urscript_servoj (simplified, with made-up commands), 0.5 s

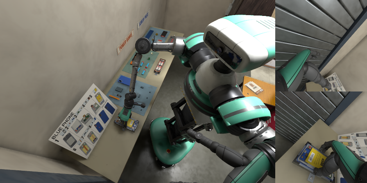R joints 93 22 -140 90 30 -6 71, 461 -32 42, 2 2 -100, 57 82 3, 64, tips 15 7 124, 24 86 125, 6 86 125, -10 41 65, -22 39 60. L joints 82 111 -22 132 96 -68 109, 332 321 686, 73 -55 -40, -61 -79 -4, 96, tips 15 12 123, 21 -106 124, 4 -106 125, -13 -107 122, -28 -104 102. Torso joints 427. Base. Camera 431 342 1000, -8 -55 -83, -98 17 -2
right: servoj([1.6196, 0.3890, -2.4408, 1.5627, 0.5285, -0.1100, 1.2321])
right: rq_move(84)
right: set_thumb([0.015, 0.007, 0.124])
right: set_index([0.024, 0.086, 0.125])
right: set_middle([0.006, 0.086, 0.125])
right: set_ring([-0.010, 0.041, 0.065])
right: set_little([-0.022, 0.039, 0.060])
left: servoj([1.4232, 1.9357, -0.3898, 2.3009, 1.6756, -1.1880, 1.9085])
left: rq_move(0)
left: set_thumb([0.015, 0.012, 0.123])
left: set_index([0.021, -0.106, 0.124])
left: set_middle([0.004, -0.106, 0.125])
left: set_ring([-0.013, -0.107, 0.122])
left: set_little([-0.028, -0.104, 0.102])
set_torso([0.427])
set_base([0.000, 0.000, 0.0000])

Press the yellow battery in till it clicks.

right: servoj([1.6797, 0.4023, -2.4776, 1.6208, 0.5507, -0.1144, 1.2352])
right: rq_move(86)
right: set_thumb([0.015, 0.008, 0.124])
right: set_ring([-0.010, 0.041, 0.066])
right: set_little([-0.021, 0.039, 0.060])
left: servoj([1.4224, 1.9348, -0.3882, 2.3013, 1.6751, -1.1890, 1.9095])
set_base([0.000, 0.000, 0.0003])
